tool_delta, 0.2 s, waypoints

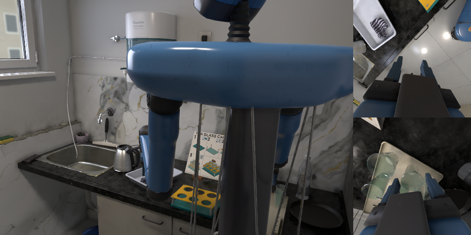R 537 725 1438, 0 100 0, 97 0 23, 70. L -147 585 1285, -8 95 29, 9 29 -95, 50. Base. Camera 810, 0 23 97, 100 -2 0

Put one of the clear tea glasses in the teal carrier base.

R500500499499501501482 L500501500 B500500500
